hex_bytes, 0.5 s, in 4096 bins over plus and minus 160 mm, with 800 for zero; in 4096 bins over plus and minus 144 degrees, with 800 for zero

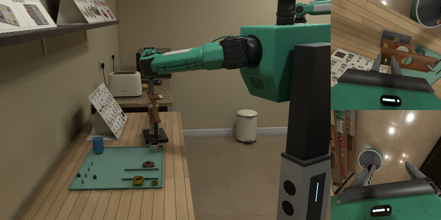R 755 206 1880, 0 100 0, 90 0 44, 110. L -96 424 1873, 1 100 0, 21 0 -98, 27. Camera 1555, -1 29 96, 100 3 0

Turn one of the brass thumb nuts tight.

8008018008008008000007FD8048018017FFB6DD81
